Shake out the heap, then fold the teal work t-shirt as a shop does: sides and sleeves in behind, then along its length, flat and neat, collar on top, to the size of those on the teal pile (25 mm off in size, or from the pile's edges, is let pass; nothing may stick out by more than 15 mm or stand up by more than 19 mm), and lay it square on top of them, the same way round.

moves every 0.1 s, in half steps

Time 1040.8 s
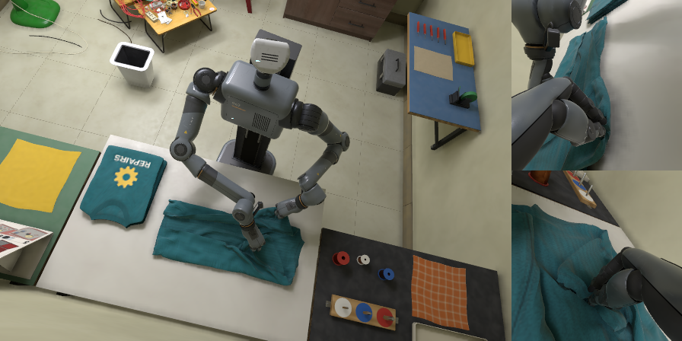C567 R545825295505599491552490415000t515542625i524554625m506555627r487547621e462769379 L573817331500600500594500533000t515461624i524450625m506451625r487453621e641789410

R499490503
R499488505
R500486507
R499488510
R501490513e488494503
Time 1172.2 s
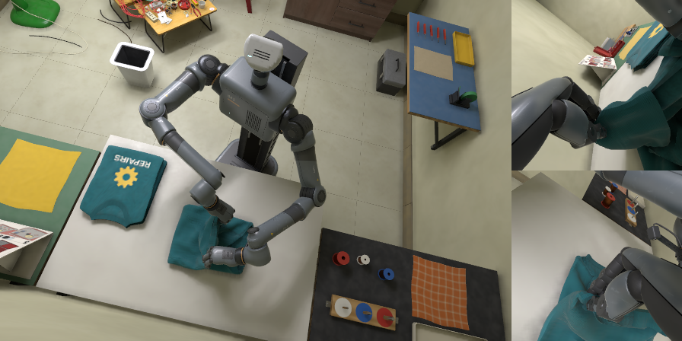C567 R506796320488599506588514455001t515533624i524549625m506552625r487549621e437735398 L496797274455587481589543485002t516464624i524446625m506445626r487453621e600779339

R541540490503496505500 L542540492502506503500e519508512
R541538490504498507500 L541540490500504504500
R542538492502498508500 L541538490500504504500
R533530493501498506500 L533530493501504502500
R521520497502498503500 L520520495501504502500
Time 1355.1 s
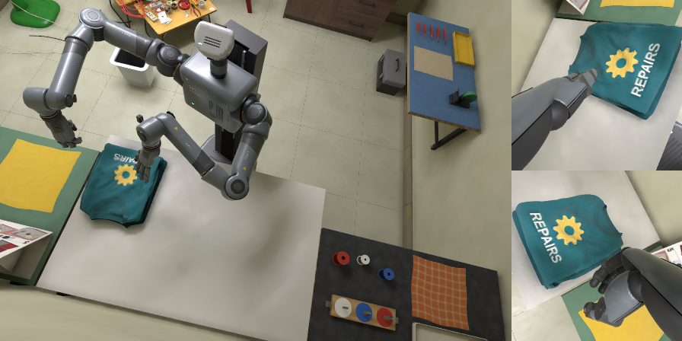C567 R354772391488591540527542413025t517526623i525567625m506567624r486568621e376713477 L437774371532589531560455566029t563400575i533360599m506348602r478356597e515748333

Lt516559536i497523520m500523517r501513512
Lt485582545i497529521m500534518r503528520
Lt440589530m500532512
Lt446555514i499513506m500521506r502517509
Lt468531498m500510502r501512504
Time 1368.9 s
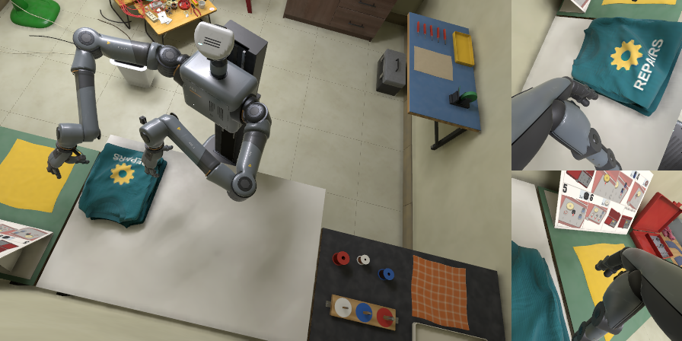C567 R348793363508599507414510449096t517487622i529606624m506607625r482607621e373721461 L440773369532589531560455566096t517513622i529394623m506393624r482393621e520738330

R498482520502468492500 L508498493e514480496
R500486523504468491500 L509500495
R499482522503468494500 L507496496
R498480520504468495500 L507498496
R499478519506466494500 L507498496501498502500
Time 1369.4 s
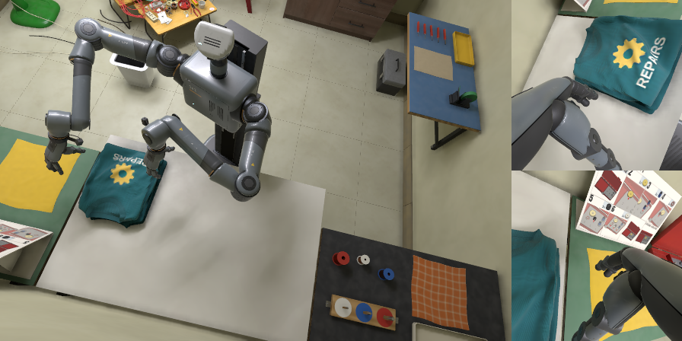C567 R347788369511598514435518426096t517487622i529606624m506607625r482607621e374718469 L442773368532589531560455566096t517513622i529394623m506393624r482393621e523736330

R502478520507466496500 L507498496499498503500
R502478520508468498500 L506498494498498501500
R501478522508468498500 L506498494498496501500
R501478522508468498500 L505498497498496504500
R501478522508468498500 L505498497
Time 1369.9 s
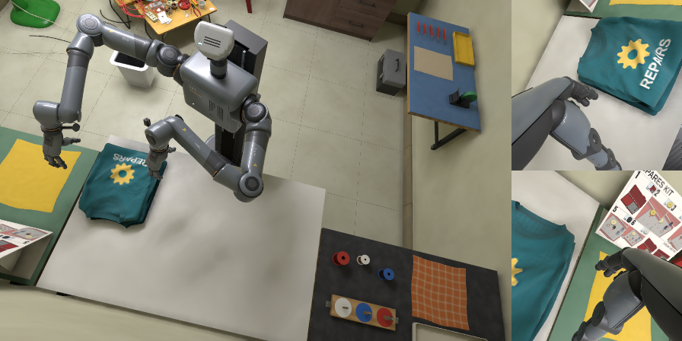C567 R348782376508597523461525411096t517487622i529606624m506607625r482607621e375716473 L444772367529591530560458568096t517513622i529394623m506393624r482393621e526736329

R503480521509466499500 L507498496499498503500
R503478521508466498500 L506498494499498503500
R504478523508468498500 L504498495498498504500
R504478523508468498500 L505498497
R505478525508468498500 L505498497498496501500
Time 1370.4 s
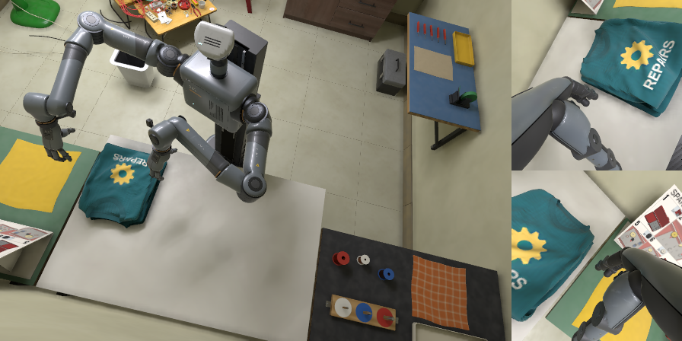C567 R349776382501595532491532406096t517487622i529606624m506607625r482607621e375714474 L445772366526592530559460570096t517513622i529394623m506393624r482393621e529736329

R505480525508468498500 L504498495499496503500
R504480523508468498500e503490501 L504498495499498503500
R504484519506474499500 L503498498498498501500
R505488513504482500500 L502500499498498501500
L502500499
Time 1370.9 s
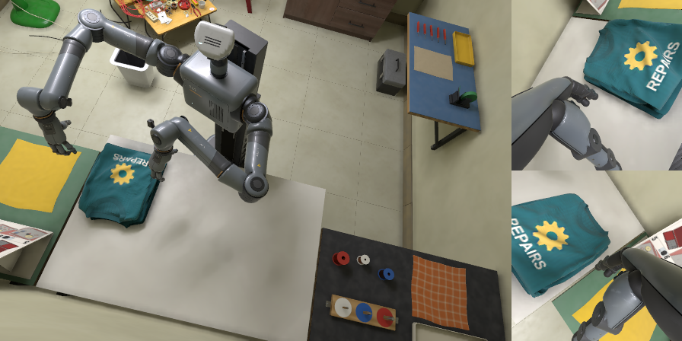C567 R350772387494593536514537408096t517487622i529606624m506607625r482607621e376713475 L446772365524593529558462572096t517513622i529394623m506393624r482393621e530735329

hold
R500500500
hold
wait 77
L499510494499494505500
L498522485497488511500
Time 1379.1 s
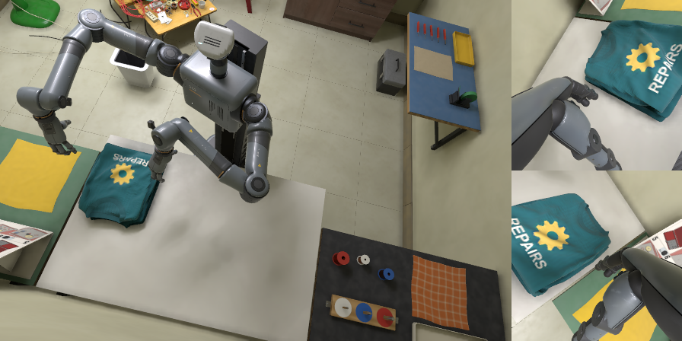C567 R349772387494593537514537408096t517487622i529606624m506607625r482607621e376713475 L446773364522593529558464573096t517513622i529394623m506393624r482393621e531736329

L498532476497482515500
L496540470496478521500
L495544471494476522500
L494544473494476522500
L492546474494476522500
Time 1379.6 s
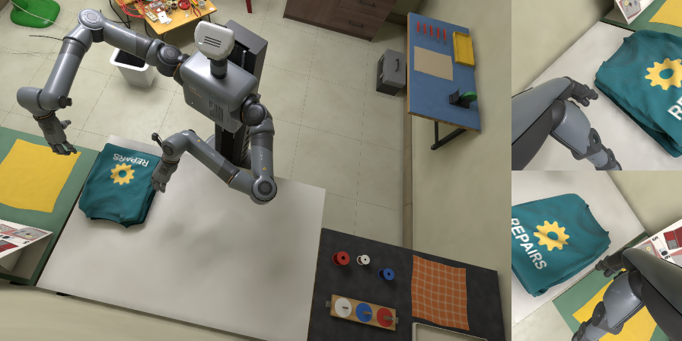C567 R350772387494593537514537408096t517487622i529606624m506607625r482607621e376713475 L443785356496596527546478586096t517513622i529394623m506393624r482393621e540743329

L492548474496474521500
L492548474496474521500
L492546474498474520500
L491546475499474519500
L486548476500474521500e508534509
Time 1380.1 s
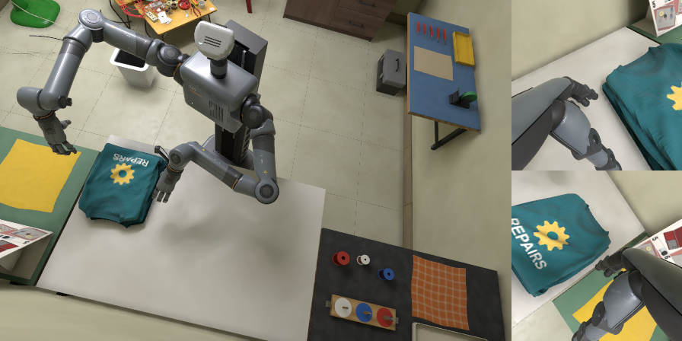C567 R350772387494593537514537408096t517487622i529606624m506607625r482607621e376713475 L440797349472594521526486596096t517513622i529394623m506393624r482393621e546754332

L484548477502472520500
L484548479501472518500
L486552483501472518500
L487554489501474518500
L488558495500482512500
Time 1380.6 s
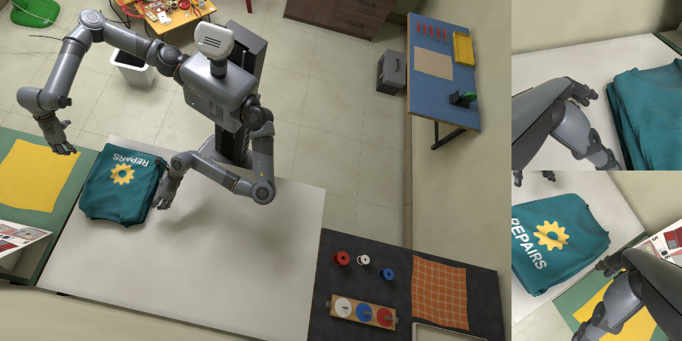C567 R350772387494593537514537408096t517487622i529606624m506607625r482607621e376713475 L435811344453587513504488599096t517513622i529394623m506393624r482393621e545765336

L489558502500492504500e491528512
L492548502501498502500e493518508
L496534500e497514506
L498518501e498508504
Le498502501
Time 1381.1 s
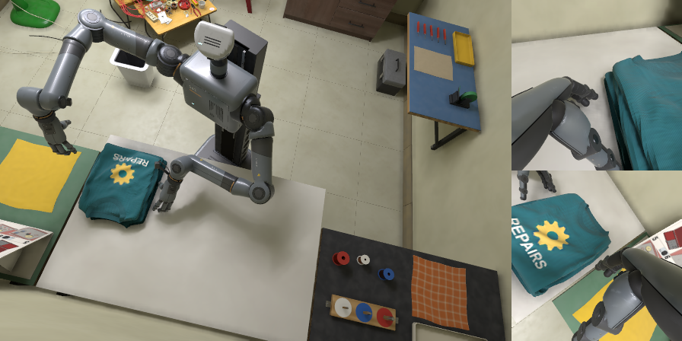C567 R349772387494593537514537408096t517487622i529606624m506607625r482607621e376713475 L433821345451586512502487599096t517513622i529394623m506393624r482393621e544771338

hold
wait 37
L502500499498498501500
L503498501497494499500
L502498503496488498500
L500496504496486498500
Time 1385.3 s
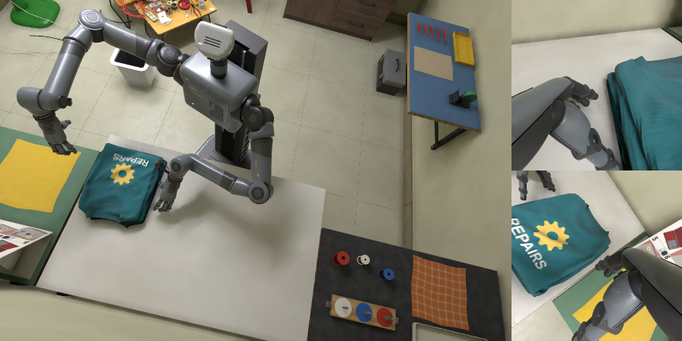C567 R350772387494593537514537408096t517487622i529606624m506607625r482607621e376713475 L433821345451587508497489599096t517513622i529394623m506393624r482393621e542772338

L502496503495484496500
L502494503494482497500
L499496503495484499500
L499496503497490499500
L497496502499496498500
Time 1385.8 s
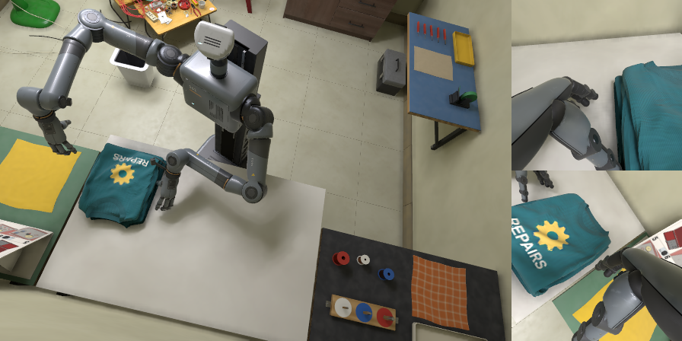C567 R350772387494593537514537408096t517487622i529606624m506607625r482607621e376713475 L433820345453588498484493598096t517513622i529394623m506393624r482393621e537775340

L492498502
L489498502e485496497
L488498503e485496497
L489498504e487498501
L490498503
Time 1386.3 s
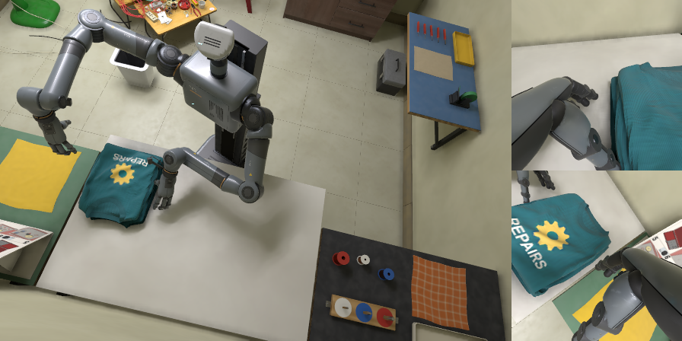C567 R349772387494593537514537408096t517487622i529606624m506607625r482607621e376713475 L431819346453588497483494598096t517513622i529394623m506393624r482393621e533775340

L489498502
L489498502
L490498503
L490498503
L488498503
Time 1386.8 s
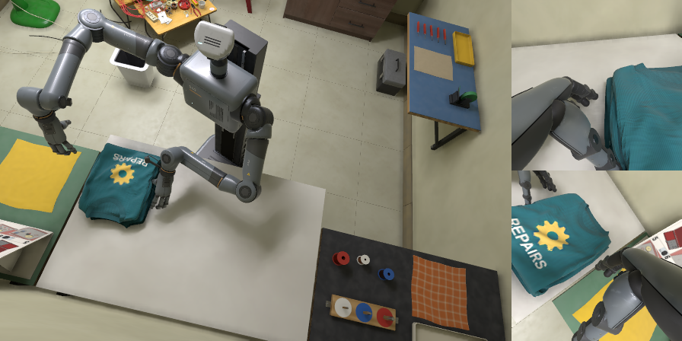C567 R350772387494593537514537408096t517487622i529606624m506607625r482607621e376713475 L428818347453588497483494598096t517513622i529394623m506393624r482393621e530775340

L490500503
L494502501
L497502499500498500500
L500500500
hold
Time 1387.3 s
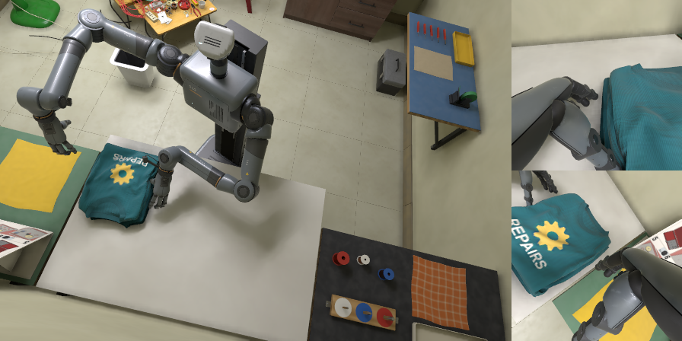C567 R350772387494593537514537408096t517487622i529606624m506607625r482607621e376713475 L426818347453588497482494598096t517513622i529394623m506393624r482393621e529775341

hold
Lt501499500
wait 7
Lt500500499
Lt499501499
Lt499501500
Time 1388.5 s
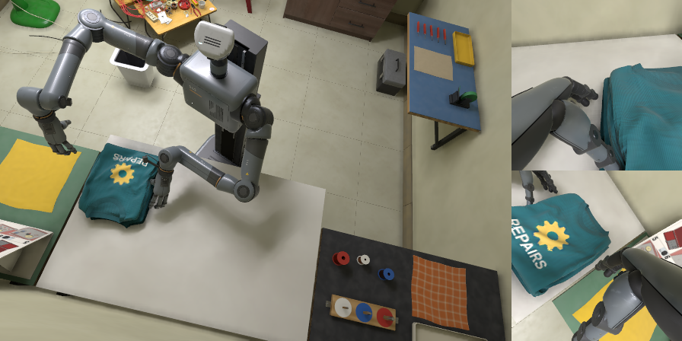C567 R350772387494593537514537408096t517487622i529606624m506607625r482607621e376713475 L426818347453588497482494598096t517513621i529394623m506393624r482393621e529775341

Lt500500501
hold
hold
L504498500
L511496498
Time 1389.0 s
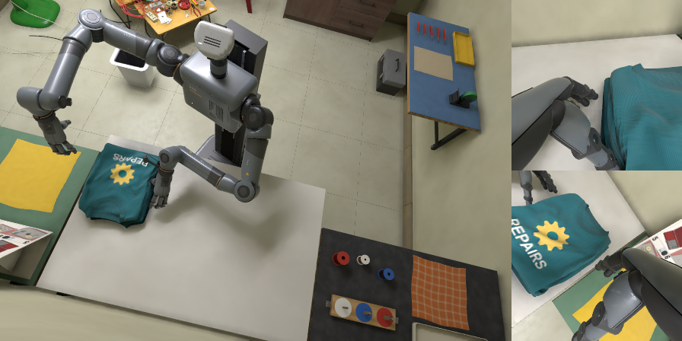C567 R349772387494593537514537408096t517487622i529606624m506607625r482607621e376713475 L427818347453588497482494598096t517513622i529394623m506393624r482393621e529775340

L518494495
L520494495500502500500
L522494494
L522492494
L520492495e519490494
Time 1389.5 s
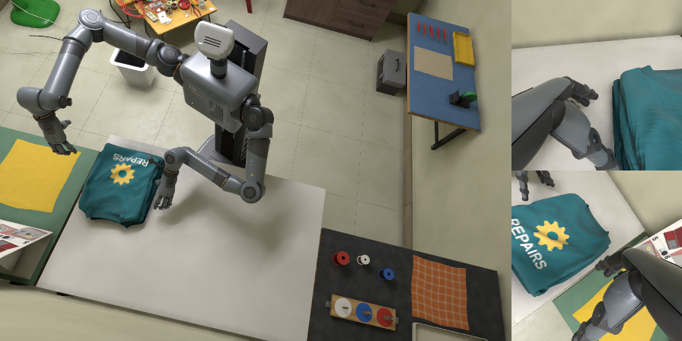C567 R350772387494593537514537408096t517487622i529606624m506607625r482607621e376713475 L433816345453588498483494598096t517513622i529394623m506393624r482393621e535774340

L521494497e519490494
L517496497
L511496498
L505496497
hold
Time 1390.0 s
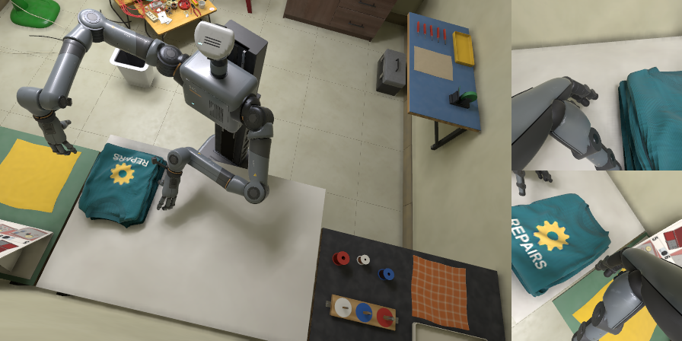C567 R350772387494593537514537408096t517487622i529606624m506607625r482607621e376713475 L436815345453588498483494598096t517513622i529394623m506393624r482393621e539773339

hold
hold
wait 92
R497510495498506497500 L503498501
R493522488494512494500 L503494501
R488534484491518492500 L504488500
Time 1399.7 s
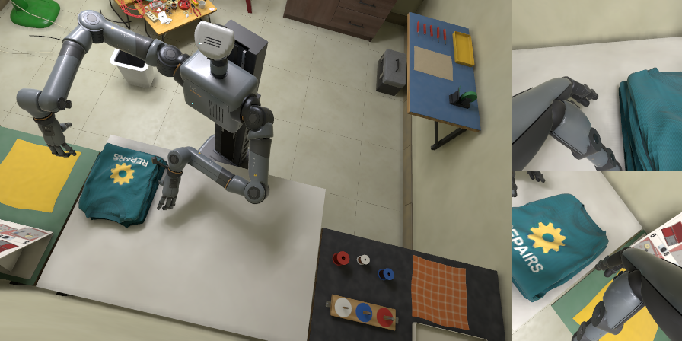C567 R349774386498594535510535407096t517487622i529606624m506607625r482607621e376714475 L436815345453588498483494598096t517513622i529394623m506393624r482393621e539773338

R487540477489524488500 L504484500
R487542477488526486500 L504484500
R487542477487526489500 L504484500
R488540479487526489500 L504482500
R491540480487526489500 L505482501
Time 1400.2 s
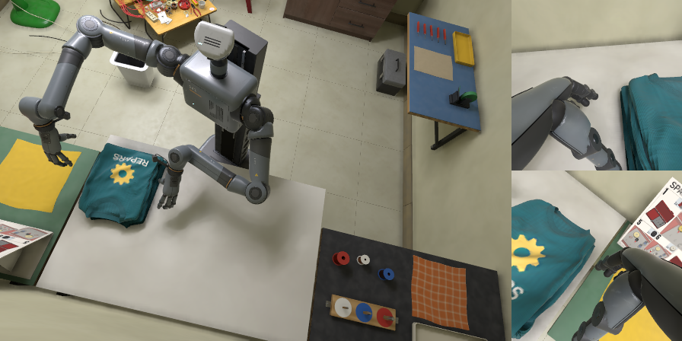C567 R346785380516596523491524403096t517487622i529606624m506607625r482607621e374717473 L437810345453588498483494598096t517513622i529394623m506393624r482393621e540771338

R489538481487526489500 L505482501
R490538483487526489500e498506497 L505482501
R491536484486526487500 L504482502
R492532486486526487500 L504482502e500490496
R491534489487526489500 L504482502e499488494
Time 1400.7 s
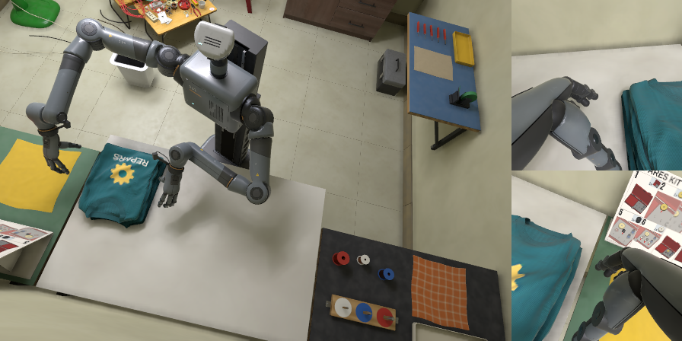C567 R344796374531595503467514407096t517487622i529606624m506607625r482607621e373720472 L439805345453588498483494598096t517513622i529394623m506393624r482393621e540770337

R494532490487526489500 L505480504
R495530491487526489500 L505480504
R496526493487526489500 L504480502
R498524497487524489500 L505480501
R497524499487524489500 L505478504
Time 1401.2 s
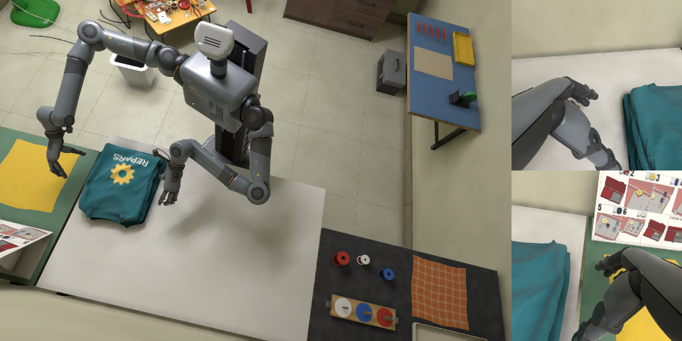C567 R343804371539591485448508415096t517487622i529606624m506607625r482607621e373723473 L440800346453588498483494598096t517513622i529394623m506393624r482393621e540768336

R498522501491518492500 L503478505501510495500
R500520500495508496500 L502478503503518489500
R500518500 L502476503504522486500
R500518500 L501476506505526485500
R502518499 L503476510507528484500e506470490
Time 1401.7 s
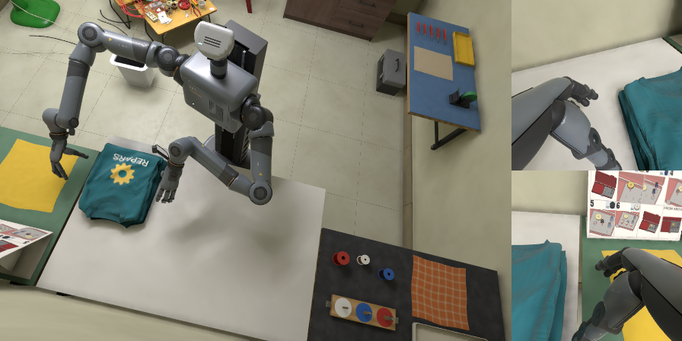C567 R343809371541588477441507419096t517487622i529606624m506607625r482607621e373725473 L441794348462592507499492600096t517513622i529394623m506393624r482393621e541763334

R503518501 L504476511507526484500e501468490
R501516502 L503474512504526484500
R500516500500502500500 L502474515504526484500
R502516499 L503474517505526485500
R503516501 L503474517505526485500
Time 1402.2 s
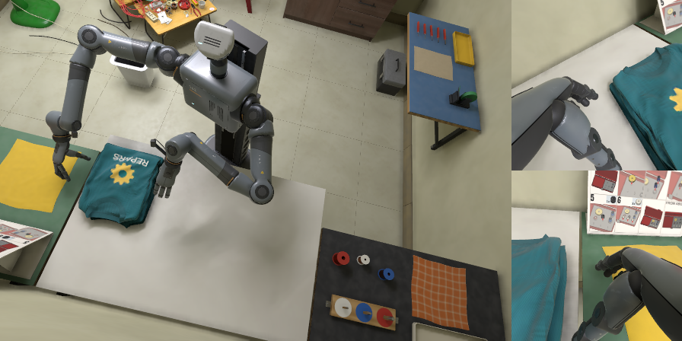C567 R343814371541588477441507420096t517487622i529606624m506607625r482607621e372727472 L442787352482596521524484596096t517513622i529394623m506393624r482393621e540756332

R503514501 L504474519505526485500
R503512498 L505472520507526484500
R503512498 L503472521506526483500
R504510500 L503474521504526484500
R503510501 L504474523505526485500e481474495
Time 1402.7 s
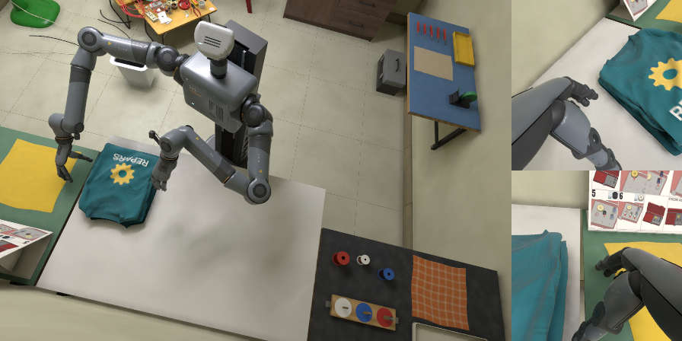C567 R344818371541588477441507420096t517487622i529606624m506607625r482607621e372728471 L444779358503596527544474586096t517513622i529394623m506393624r482393621e536751330

R504508500 L505472525505526485500e483460494
R504506500 L503470526504526484500e480450493
R504504500 L503472526505526485500e479448496
R503504498e500496496 L502478520505520488500e488458495
R502500499 L501484513504514491500e490470499
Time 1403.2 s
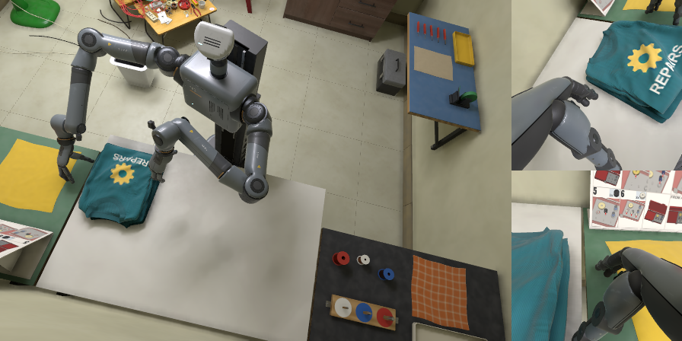C567 R345819370541588477441507420096t517487622i529606624m506607625r482607621e372729470 L446772364522593529558464573096t517513622i529394623m506393624r482393621e531739329

L501492506e497484499
L501498502
hold
hold
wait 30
R503500498
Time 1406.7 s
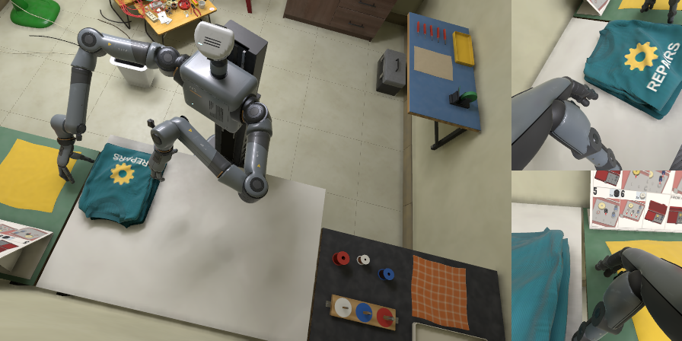C567 R345819371541588477441507420096t517487622i529606624m506607625r482607621e372728470 L446772365524593529558463572096t517513622i529394623m506393624r482393621e530737329

R505502497
R508502498
R510502497
R511502496
R512500497
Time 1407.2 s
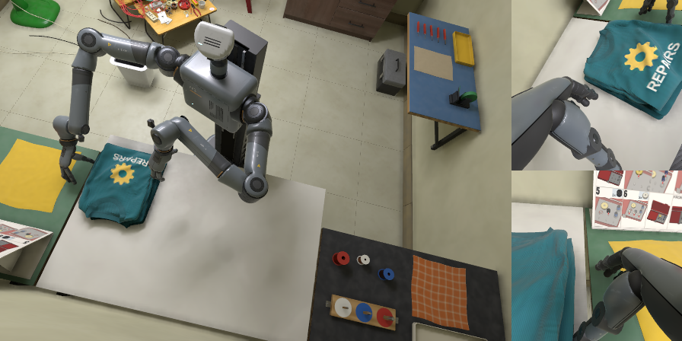C567 R347820370541588477441507420096t517487622i529606624m506607625r482607621e372728469 L446772365524593529558463572096t517513622i529394623m506393624r482393621e530737329

R512500497
R510498497
R512498497500498500500
R512498497
R511498498
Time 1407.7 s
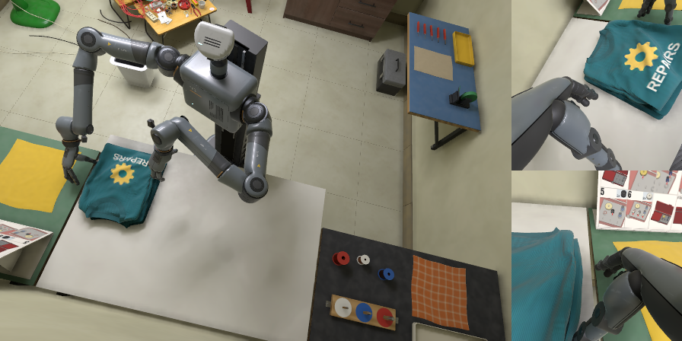C567 R350819369541588478441507419096t517487622i529606624m506607625r482607621e372726469 L446772365524593529558463572096t517513622i529394623m506393624r482393621e530737329

R511496498
R511494498
R511496498
R510496497e501486495
R510494497e501486495
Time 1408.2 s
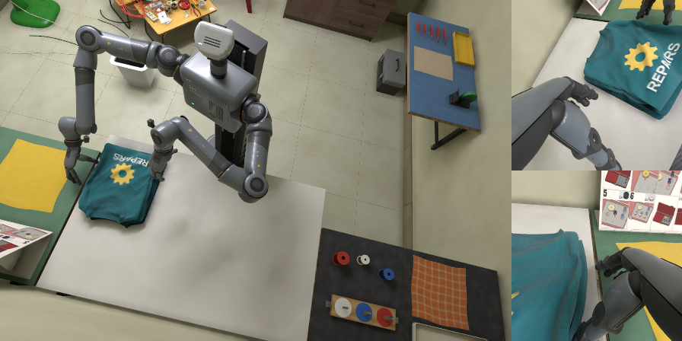C567 R353818368541588478442507419096t517487622i529606624m506607625r482607621e372724469 L446772365523593529558463572096t517513622i529394623m506393624r482393621e530737329

R510496497
R506498499
R503498501
hold
hold
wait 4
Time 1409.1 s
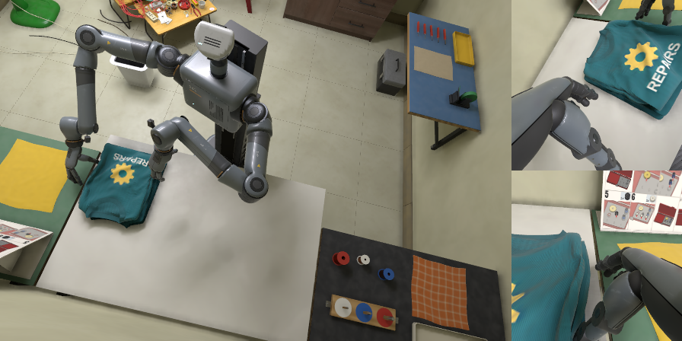C567 R354818368541588478442507419096t517487622i529606624m506607625r482607621e373723469 L446772365524593529558463572096t517513622i529394623m506393624r482393621e530737329

hold
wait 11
R497498499
R494496501
R489494504500502500500
R484492504
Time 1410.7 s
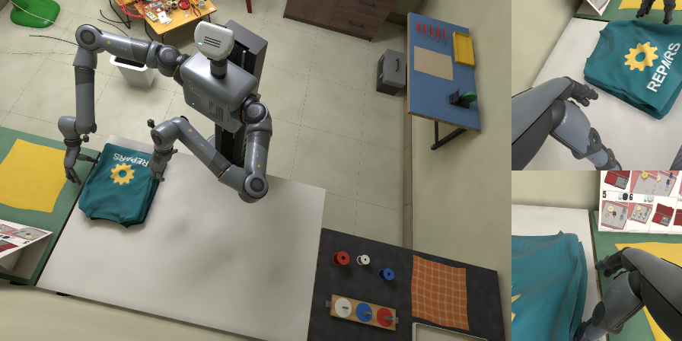C567 R352817369541588477441507420096t517487622i529606624m506607625r482607621e373723469 L446772365523593529558463572096t517513622i529394623m506393624r482393621e530737329

R483490503
R484492504
R486492504
R486492504
R486492504
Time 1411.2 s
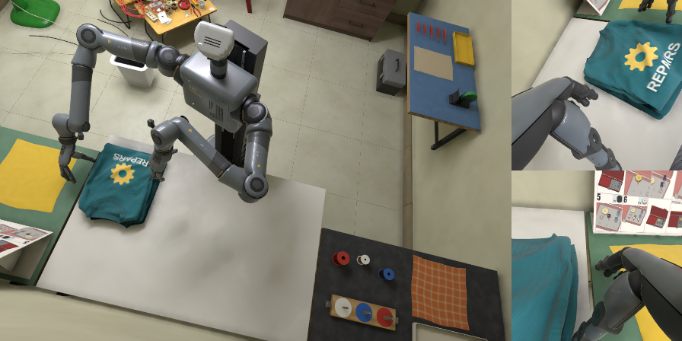C567 R348815369541588477441507420096t517487622i529606624m506607625r482607621e373724471 L446772365523593529558463572096t517513622i529394623m506393624r482393621e530737329

R486492504
R489494502
R492496502
hold
hold
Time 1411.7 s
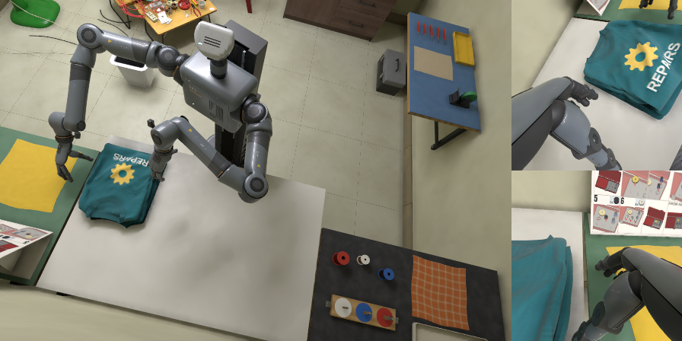C567 R346813370541588477441507420096t517487622i529606624m506607625r482607621e373725471 L446772365524593529558463572096t517513622i529394623m506393624r482393621e530737329

hold
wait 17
R498480504
R495458507
R494442513
R495434515501498502500
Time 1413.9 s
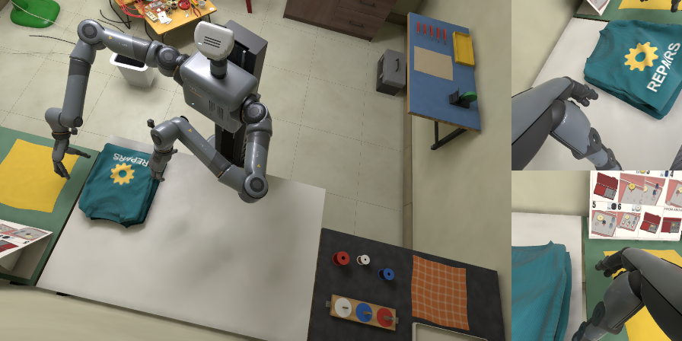C567 R345806372541588477441507420096t517487622i529606624m506607625r482607621e374722475 L446772365524593529558463572096t517513622i529394623m506393624r482393621e530737329

R499440514505490504500
R503452512508482507500
R504458511509476508500
R506460510510474510500
R504462511513474511500
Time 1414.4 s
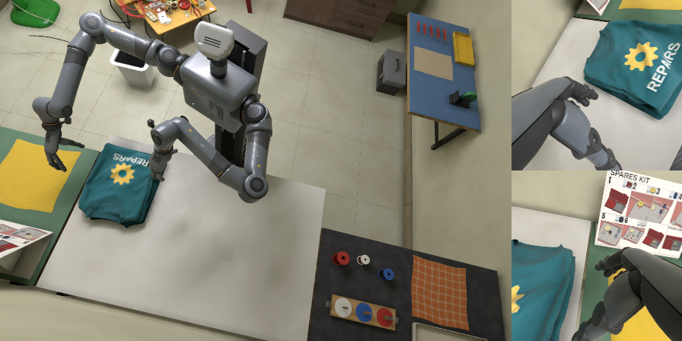C567 R345793375538592488452508412096t517487622i529606624m506607625r482607621e375719479 L446772365524593529558463572096t517513622i529394623m506393624r482393621e530737329

R505462513513474511500e503482494
R507464512511474512500e502486496
R507466512510474510500e502488496
R508470514512474509500e501490495
R508468514513474511500e500496496
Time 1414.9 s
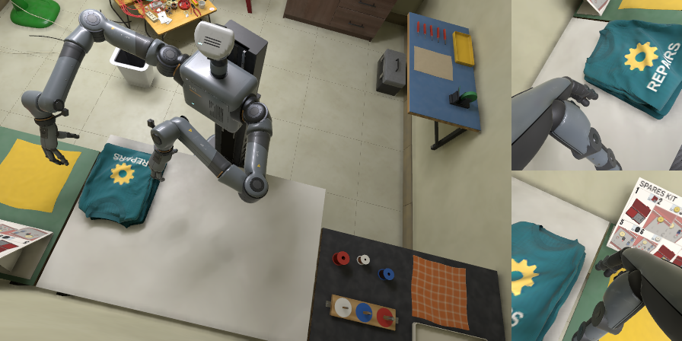C567 R347783380528596509476516404096t517487622i529606624m506607625r482607621e376715478 L446772365524593529558463572096t517513622i529394623m506393624r482393621e530736329

R510472513513474511500e501492495
R510474513512476509500e501492495
R510476513510476510500
R512480514511474512500
R513480515513474511500
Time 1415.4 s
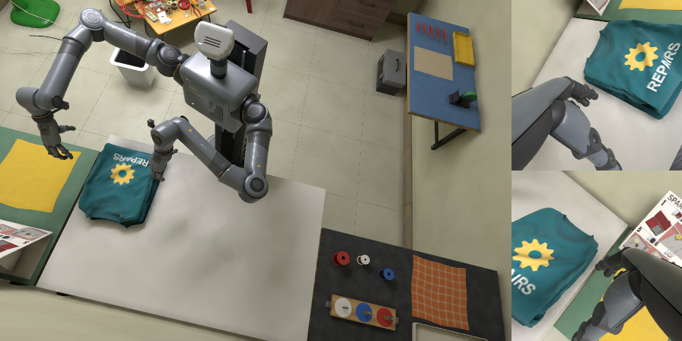C567 R349776384513596525498525403096t517487622i529606624m506607625r482607621e376714477 L446772365524593529558463572096t517513622i529394623m506393624r482393621e530736329

R513482515512474509500
R515486514512474509500
R516490516511474512500
R516492516511474512500
R516494516512476509500
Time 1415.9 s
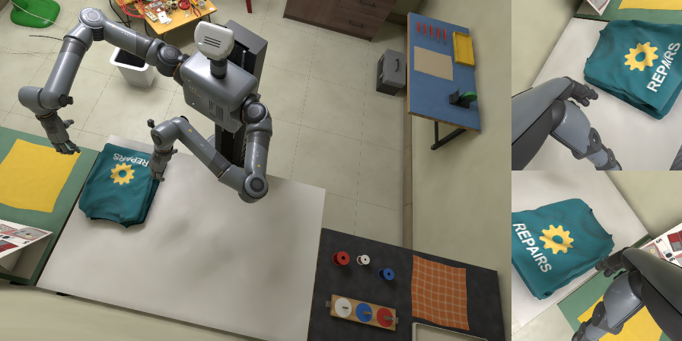C567 R352772389496593537518537409096t517487622i529606624m506607625r482607621e377712477 L446772365524593529558463572096t517513622i529394623m506393624r482393621e530736329

R514496513509480508500
R512498509506486506500
R506500506504494502500
hold
hold
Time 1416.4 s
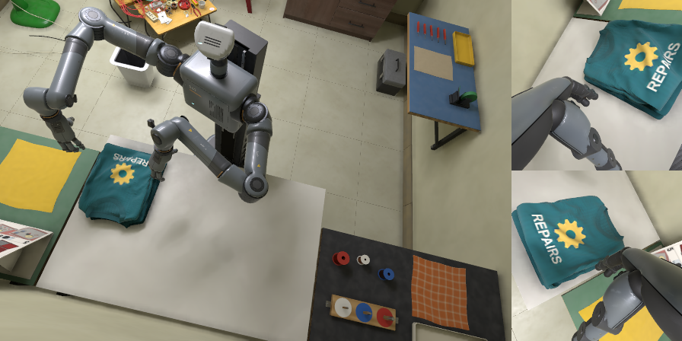C567 R354772391488591541526542413096t517487622i529606624m506607625r482607621e377712477 L446772365523593529558463572096t517513622i529394623m506393624r482393621e530736329

hold
hold
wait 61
R516508504500496500500
R533518509500494500500
R545528514499492498500
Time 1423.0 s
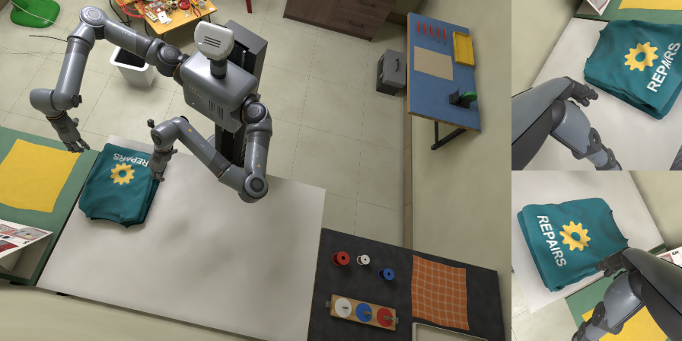C567 R359774392487591540529542414096t517487622i529606624m506607625r482607621e377712478 L446772365524593529558463572096t517513622i529394623m506393624r482393621e530736329

R551534517497488499500
R551540517498488501500
R546544515500488500500
R537546513499488498500
R533548509499488498500
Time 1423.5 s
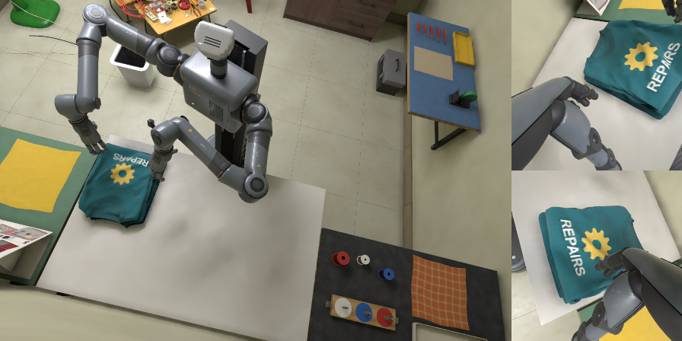C567 R371786396483591537539541417096t517487622i529606624m506607625r482607621e378714484 L446772365524593529558463572096t517513622i529394623m506393624r482393621e530736329

R524550505499488498500
R518550503499488498500
R510554501e495504487
R506554499
R502544499
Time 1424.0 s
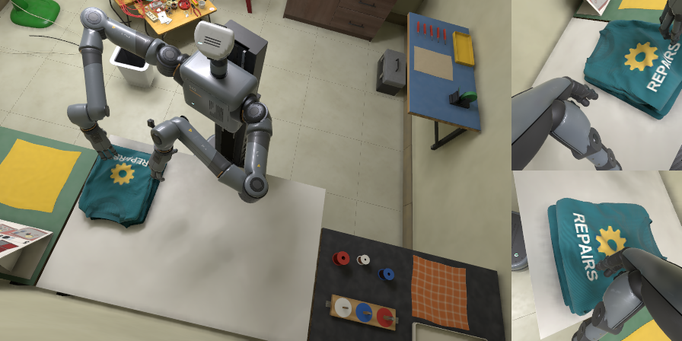C567 R375801397481591536544541420096t517487622i529606624m506607625r482607621e377716481 L446772365523593529558463572096t517513622i529394623m506393624r482393621e530736329

R501532502
R500516500
hold
hold
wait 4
R501502502
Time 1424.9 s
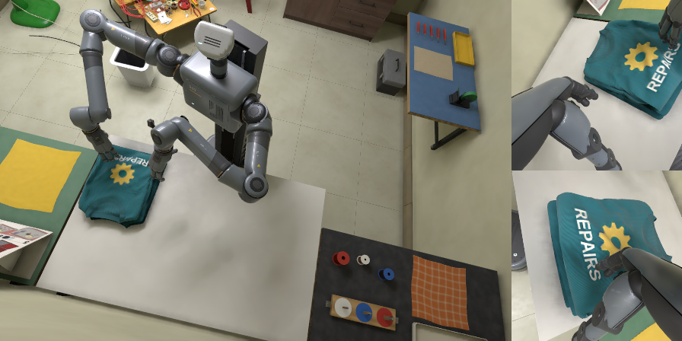C567 R375804397481591536544540420096t517487622i529606624m506607625r482607621e376717480 L446772365524593529558463572096t517513622i529394623m506393624r482393621e530736329

R501504502
R500506500
R500508500
R500510500
R500510500
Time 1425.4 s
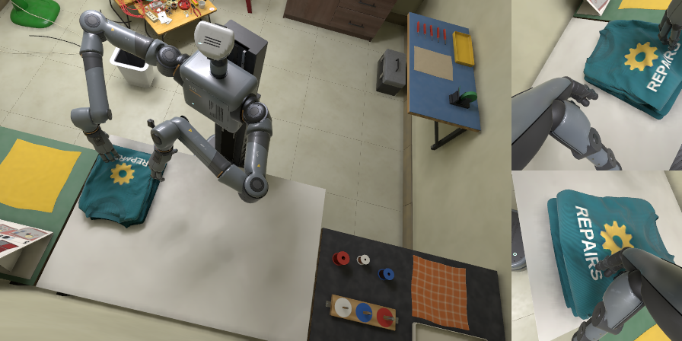C567 R375806397481591536544541420096t517487622i529606624m506607625r482607621e376717480 L446772365523593529558463572096t517513622i529394623m506393624r482393621e530736329

R501508502
R501508502498500501500
R500506500
R500504500
R500502500
